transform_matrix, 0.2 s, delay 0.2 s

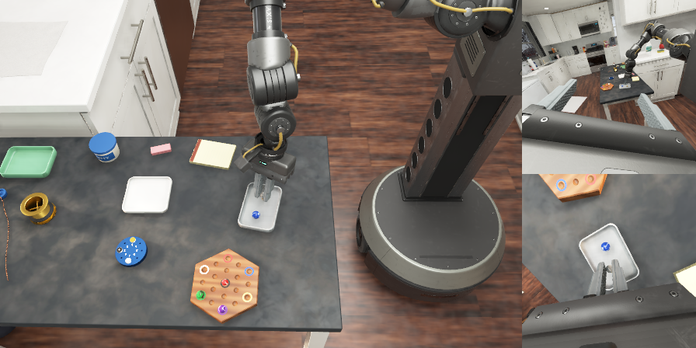R 295 -636 54, 27 -14 -95, -46 -89 0, 12. L 458 36 413, -7 -99 -7, -91 10 -41, 110. Camera 799 -595 875, -56 -5 -83, -3 100 -4
right matrix: 0.846 -0.461 0.267 0.295 -0.439 -0.887 -0.143 -0.636 0.303 0.004 -0.953 0.054; gripper: 0.012
left matrix: -0.413 -0.908 -0.074 0.458 -0.033 0.096 -0.995 0.036 0.910 -0.408 -0.070 0.413; gripper: 0.110

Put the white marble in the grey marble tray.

right matrix: 0.846 -0.461 0.268 0.300 -0.439 -0.887 -0.143 -0.641 0.304 0.004 -0.953 0.027; gripper: 0.000
left matrix: -0.412 -0.908 -0.074 0.459 -0.034 0.096 -0.995 0.036 0.910 -0.408 -0.070 0.413
